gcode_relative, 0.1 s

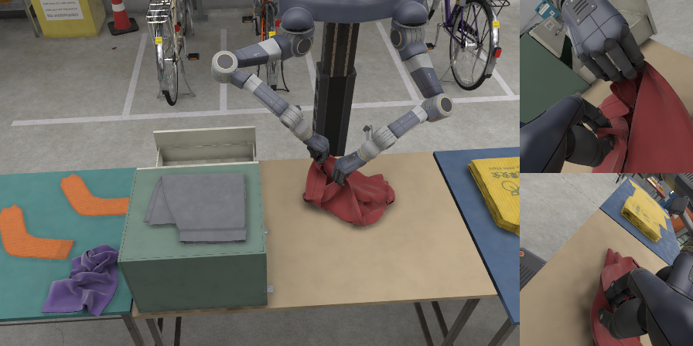R 347 -151 936, -1 -5 -100, 6 100 -5, 0, tips 16 44 122, 22 59 125, 5 57 124, -13 53 122, -27 55 109. L 449 -65 914, 1 -5 -100, -4 100 -5, 0, tips 17 -44 121, 21 -59 125, 4 -58 125, -12 -53 122, -28 -55 109. Base. Camera 1654 -415 2181, -70 2 -71, 5 100 -2

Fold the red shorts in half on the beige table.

T1 G91 G1 X0.4 Y-0.3 Z6.8 A0.3 B0.1 C-0.5 S0.0
T2 G91 G1 X-1.2 Y8.1 Z9.2 A0.3 B-0.3 C0.2 S0.3
